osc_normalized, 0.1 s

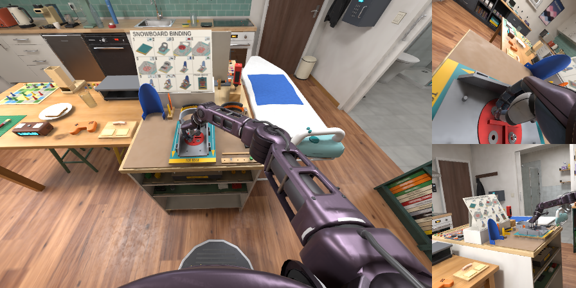R 590 127 61, 0 -1 -100, 39 92 -1, 4, tips 13 31 105, 20 48 105, 5 47 106, -8 34 53, -18 34 47. Base. Head 0 50. Camera 129 -1 572, 64 0 -77, 0 -100 0

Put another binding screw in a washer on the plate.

[0.000, 0.000, 0.000, 0.000, 0.000, 0.000, 1.00, 0.000, 0.000, 0.000, 0.000, 0.000, 0.000, 0.000, 0.000, 0.000, 0.000, 0.000, 0.000, 0.000, 0.000, 0.000, 0.000, 0.000, 0.000, 0.000, 0.000]
